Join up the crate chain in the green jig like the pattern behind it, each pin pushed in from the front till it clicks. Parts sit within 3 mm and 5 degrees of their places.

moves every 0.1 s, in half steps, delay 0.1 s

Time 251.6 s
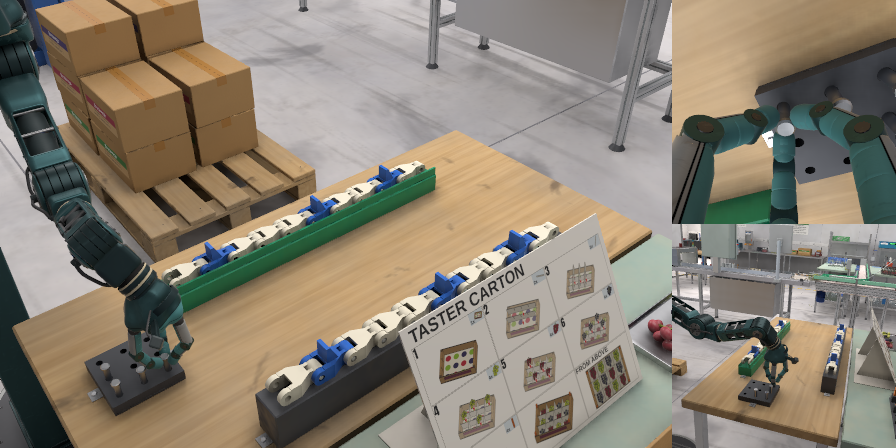C536 R413711456499600500403499523011t500487652i512507652m488507652e362665515

Rm516491490
hold
hold
R500494500
R500488500
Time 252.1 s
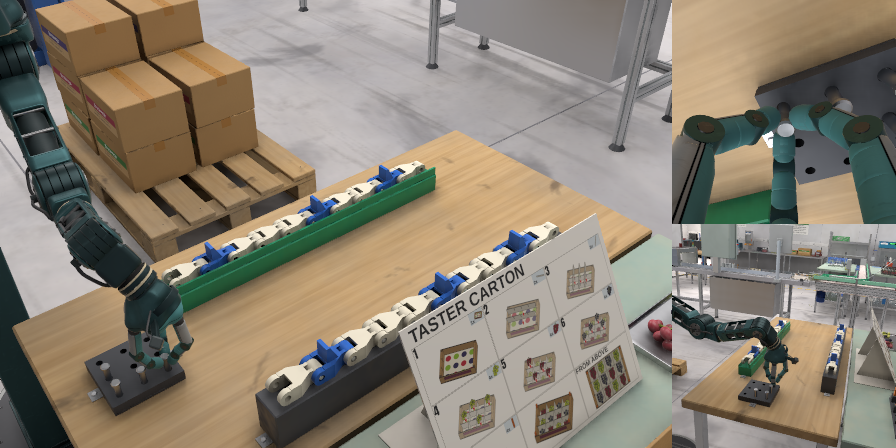C536 R413711456499600500403499523010t500488652i512507652m488507652e362665515

R500474500
R500464502
R504456512494496498500
R509454528488494498500
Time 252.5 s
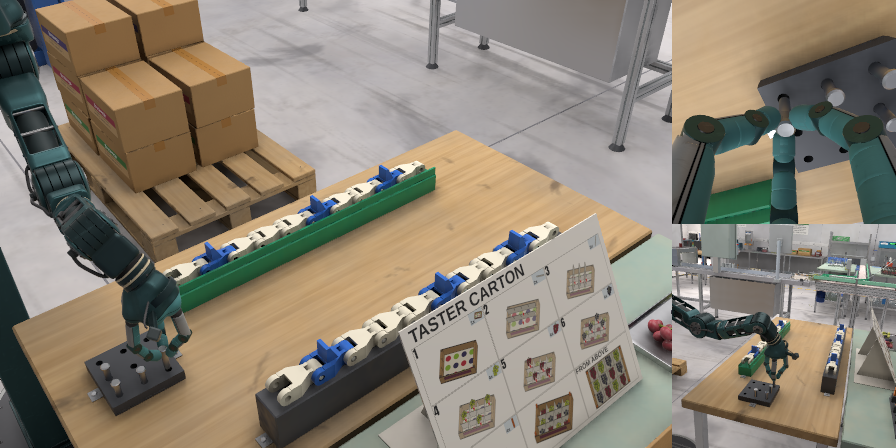C536 R413706456499600499403500523010t500488652i512507652m488507652e363663515

R517462550480490500500
R522470567474488499500
R524476579470486499500
R524476581468484497500
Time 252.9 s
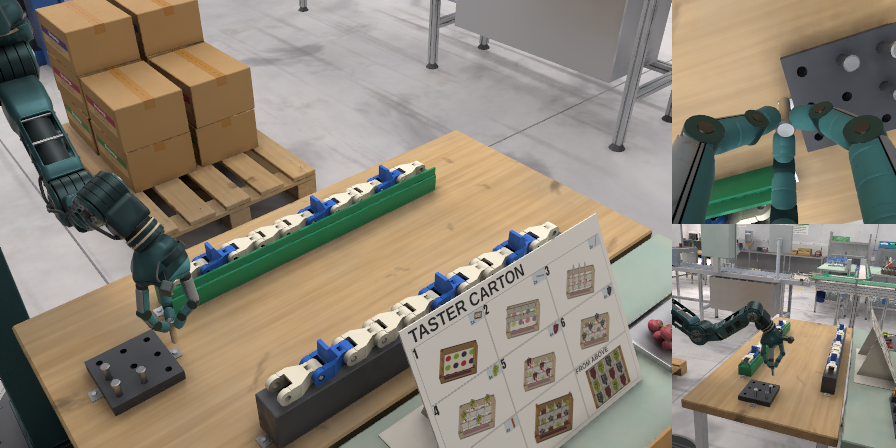C536 R416699464501599486401503516010t500488652i512507652m488507652e365674522

R524478581468484497500
R522478581468486497500
R522478583466484497500
R520478586466484497500
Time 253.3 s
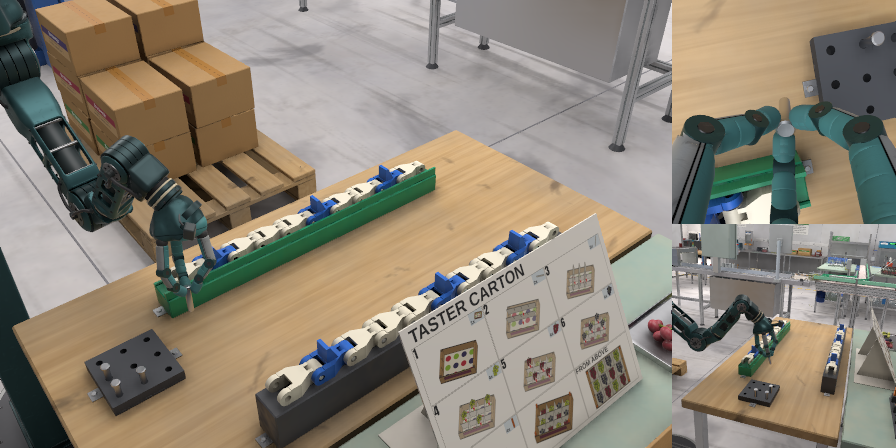C536 R422693482507592461400509502010t500488652i512507652m488507652e367687536

R520480586466484497500
R518482584466484497500
R516484582468484497500
R516488582468484497500
